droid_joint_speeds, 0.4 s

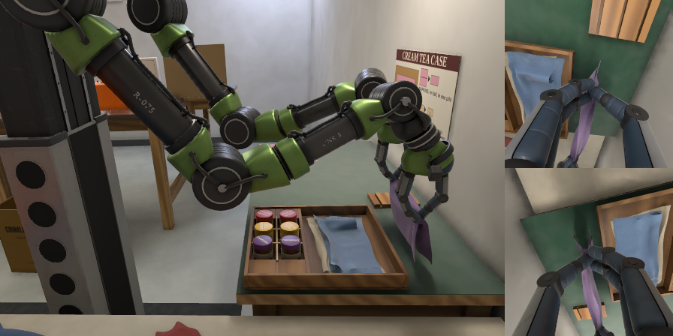R joints -13 28 87 -12 -77 -163, 676 -104 139, -1 0 -100, -100 9 1, 0, tips 0 -4 146, 12 8 147, -12 8 147. L joints -13 29 86 -11 -77 -163, 681 103 139, -1 -1 -100, 100 8 -1, 0, tips 0 10 145, 12 0 146, -12 -2 146. Torso joints 670. Base. Camera 407 -751 487, -9 93 -35, 100 8 -5

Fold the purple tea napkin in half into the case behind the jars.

[0.00, -0.23, 0.22, 0.01, 0.03, -0.02, 1.00, 0.000, 0.000, 0.000, 0.000, 0.000, 0.000, 0.000, 0.000, 0.000, -0.06, -0.21, 0.20, -0.04, 0.00, 0.06, 1.00, 0.000, 0.000, 0.000, 0.000, 0.000, 0.000, 0.000, 0.000, 0.000, 0.000, 0.000, 0.000, 0.000]
